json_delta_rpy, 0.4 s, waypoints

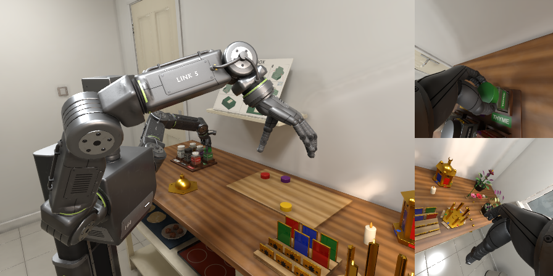R 567 -108 1299, 0 0 -100, 100 0 0, 81, tips 13 -10 103, 18 89 104, 3 90 105, -11 90 102, -24 88 86. L 113 834 951, 0 -1 -100, 8 -100 1, 42, tips 15 -11 105, 20 -64 106, 4 -66 106, -8 -34 54, -18 -33 49. Base. Camera 569 -663 1491, -28 92 -29, 96 28 -5

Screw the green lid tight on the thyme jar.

{"right": {"position": {"x": -0.1, "y": 0.4, "z": 0.0}, "rotation": {"roll": -0.1, "pitch": -0.1, "yaw": 0.0}}, "left": {"position": {"x": 1.4, "y": 0.6, "z": -0.3}, "rotation": {"roll": 0.7, "pitch": -0.5, "yaw": -40.1}, "grip": 0.31, "thumb": {"thumb_x": -0.7, "thumb_y": -22.4, "thumb_z": -5.0}, "index": {"index_x": -0.9, "index_y": 11.7, "index_z": -2.0}, "middle": {"middle_x": 1.1, "middle_y": 13.0, "middle_z": -3.9}, "ring": {"ring_x": -0.5, "ring_y": 0.1, "ring_z": -3.5}, "little": {"little_x": 0.9, "little_y": 0.0, "little_z": -3.1}}, "base": {"forward": 0.1, "left": -0.1, "turn_left": 0.0}}
